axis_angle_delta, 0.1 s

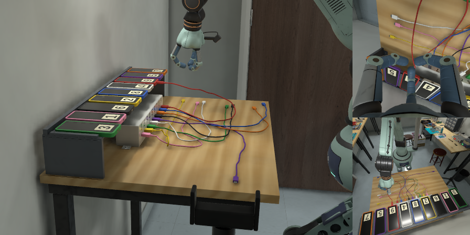R 517 -206 165, 11 -26 -96, 28 93 -22, 15, tips 0 -15 132, 14 8 132, -13 8 133. Base. Camera 321 1302 474, 15 -94 -31, -99 -16 1

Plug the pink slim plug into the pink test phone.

position: -1.5 -0.9 0.4; rotation: 0.19 -0.04 -0.98 9.2; gripper: 1.5; thumb: 0.0 0.0 0.0; index: 0.0 0.0 0.0; middle: 0.0 0.0 0.0
